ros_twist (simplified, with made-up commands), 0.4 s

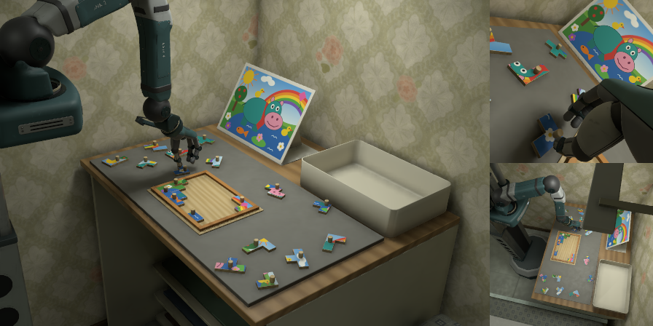R 494 170 55, 0 0 -100, 94 34 0, 27, tips 15 26 124, 21 68 125, 4 68 125. Camera -152 -1271 850, 46 77 -45, 86 -50 2

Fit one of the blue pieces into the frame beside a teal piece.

twist: {linear: {x: 0.002, y: 0.000, z: -0.011}, angular: {x: 0.00, y: 0.00, z: 0.00}}
gripper: {position: 0.019}
thumb: {thumb_x: 0.000, thumb_y: 0.009, thumb_z: 0.000}
index: {index_x: 0.000, index_y: -0.010, index_z: 0.000}
middle: {middle_x: 0.000, middle_y: -0.013, middle_z: 0.000}
